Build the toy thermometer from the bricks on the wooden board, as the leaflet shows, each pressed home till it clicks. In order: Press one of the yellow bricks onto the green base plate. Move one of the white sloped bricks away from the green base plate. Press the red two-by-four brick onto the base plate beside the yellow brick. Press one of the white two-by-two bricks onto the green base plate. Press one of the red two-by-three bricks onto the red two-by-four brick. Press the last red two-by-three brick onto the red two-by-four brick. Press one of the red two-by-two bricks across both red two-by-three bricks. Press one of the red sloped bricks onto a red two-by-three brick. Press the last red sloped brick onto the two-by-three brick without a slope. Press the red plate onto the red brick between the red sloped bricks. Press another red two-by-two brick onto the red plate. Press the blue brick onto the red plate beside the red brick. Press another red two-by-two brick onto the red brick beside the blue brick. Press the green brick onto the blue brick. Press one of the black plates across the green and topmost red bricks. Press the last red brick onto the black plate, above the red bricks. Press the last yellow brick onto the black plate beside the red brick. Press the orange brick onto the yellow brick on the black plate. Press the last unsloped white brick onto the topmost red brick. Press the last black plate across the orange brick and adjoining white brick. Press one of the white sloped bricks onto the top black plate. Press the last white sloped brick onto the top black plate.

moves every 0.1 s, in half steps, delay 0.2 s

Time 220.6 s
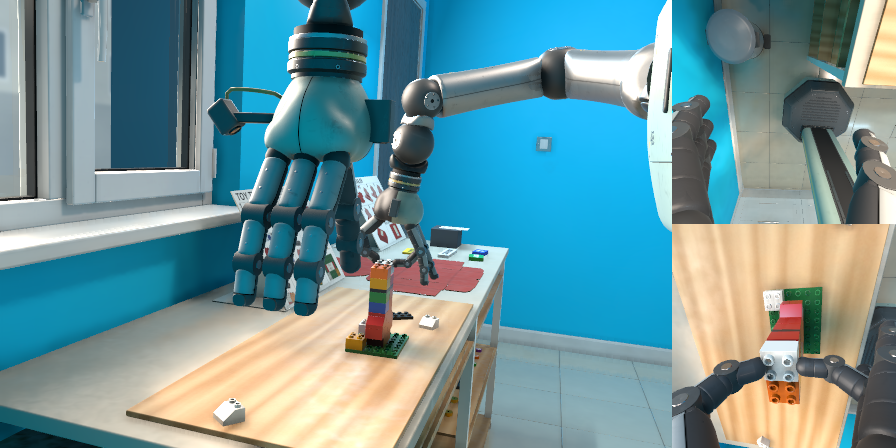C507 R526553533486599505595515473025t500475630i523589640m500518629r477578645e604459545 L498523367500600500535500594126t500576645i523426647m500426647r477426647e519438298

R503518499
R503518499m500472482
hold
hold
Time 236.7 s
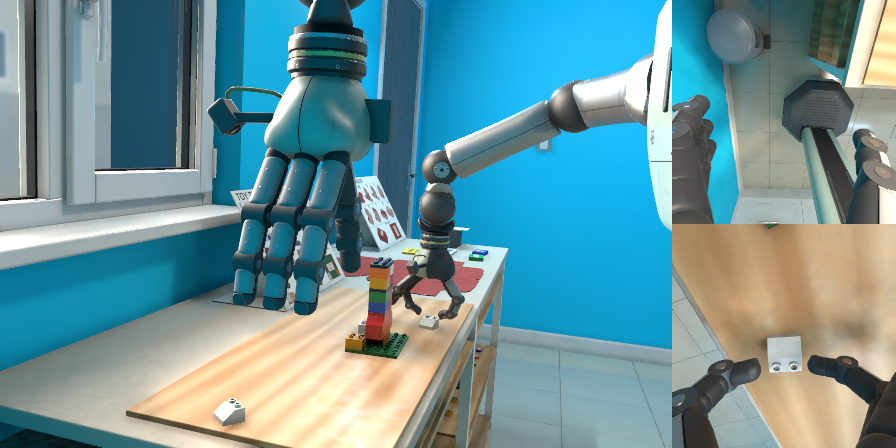C507 R553586563501600500416501555036t500472629i523602629m500527630r477602629e614474548 L498523367500600500535500594126t500576645i523426647m500426647r477426647e519437298

Rt500502500m500495500
R501498498t500503500m500498500
Rt500502498i500500501m500494497r500500501
Rt500510495i500496504m500483491r500498502
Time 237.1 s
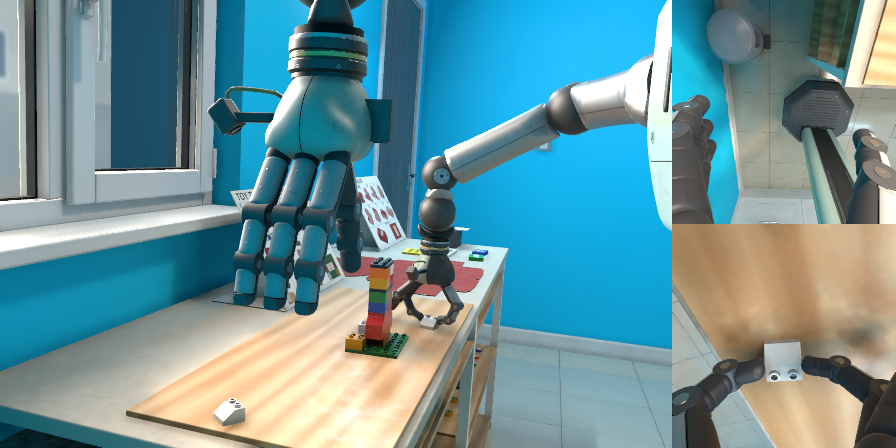C507 R553588563500600500416500555029t500475629i523602629m500522631r477602629e613475548 L498523367500600500535500594126t500576645i523426647m500426647r477426647e519437298

Rt500516490i500494505m500473482r500495504
Rt500518489i500492506m500472481r500494505
Rt500520489i500493506m500471481r500494505
R501492498i500493505r500494505
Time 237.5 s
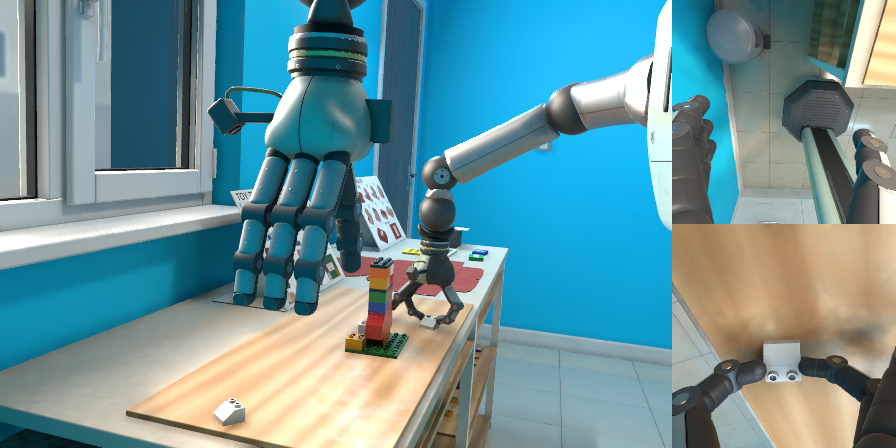C507 R553588563500600500416500555026t500476628i523600632m500520629r477601631e613475548 L498523367500600500535500594126t500576645i523426647m500426647r477426647e519437298

R501486498i500493504r500494505
R501478498i500493504r500493505
R503470497i500493504m500470480r500493504
R501458496i500493504r500493504
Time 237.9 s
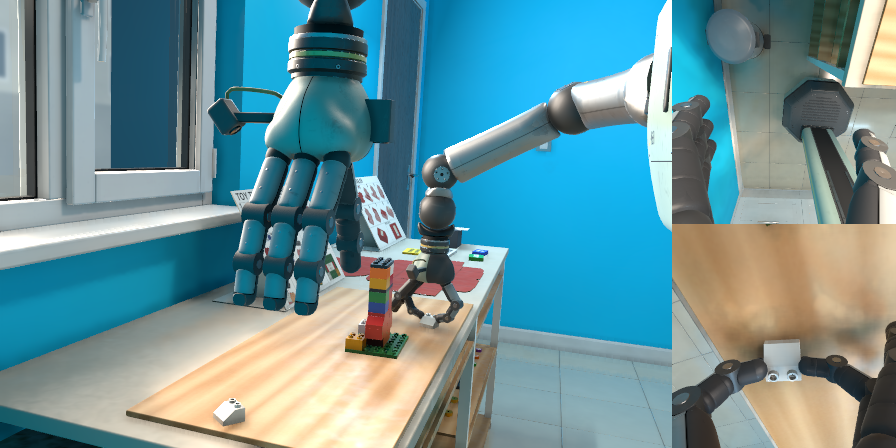C507 R553587563500600500416500555025t500477629i523592638m500520630r477595636e614474548 L498523367500600500535500594126t500576645i523426647m500426647r477426647e519437298

R498446493500496500500i500493504r500494504
R490430484500492500500i500494503r500493504e506474500
R483416475500490500500e504466499
R476412465500488500500i500497501r500498501
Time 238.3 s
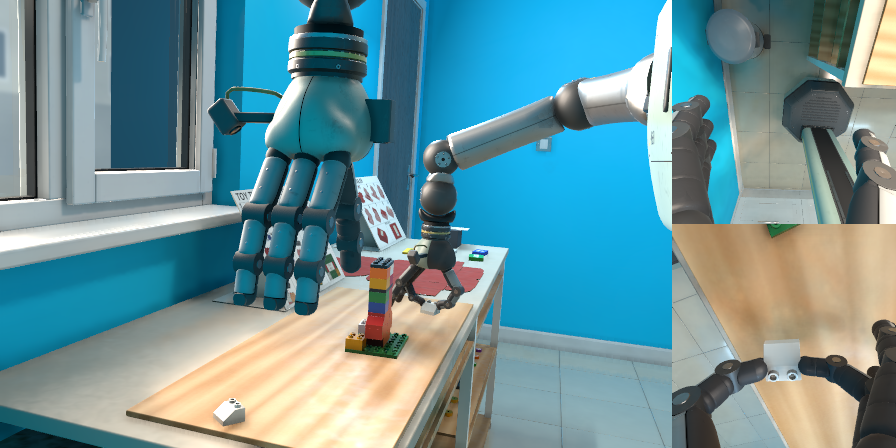C507 R552578562500600500416500554025t500477629i523583643m500520630r477586641e617472548 L498523367500600500535500594126t500576645i523426647m500426647r477426647e519437298

R470416456501488498500i500498501r500499500
R463420452501488498500r500499500
R461426447498488499500e460464493
R456430441498486499500r500497501e457452490
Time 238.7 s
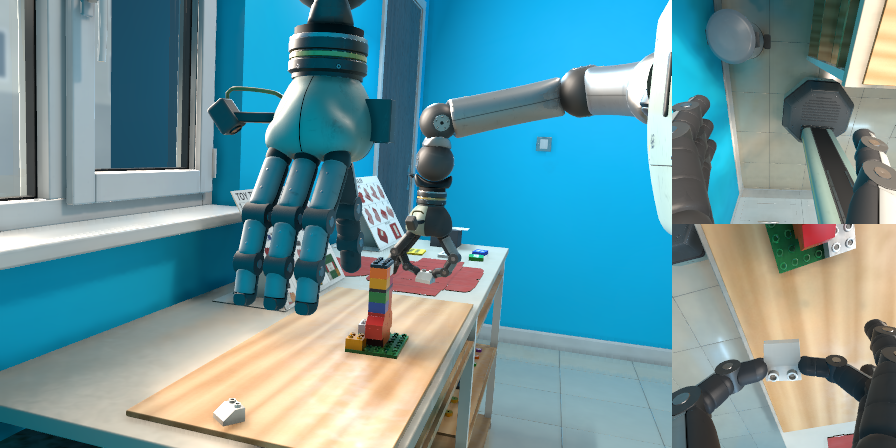C507 R547560555499600500411499546025t500477629i523578645m500520630r477581644e617465548 L498523367500600500535500594126t500576645i523426647m500426647r477426647e519438298

R453438438500486500500e450448486
R450444435500488500500e443450481
R450452435500488500500e442458479
R447464432500488500500e437460475
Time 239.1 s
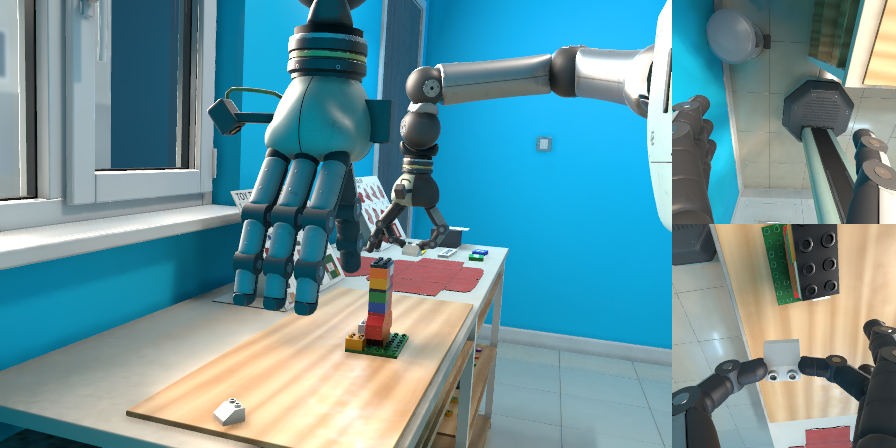C507 R537545543500600500407500537025t500477629i523578645m500520630r477579645e609456546 L498523367500600500535500594126t500576645i523426647m500426647r477426647e519438298

R449480432500488500500e435464472
R465506453500492500500e452482480
R485522476500496500500
R497518491
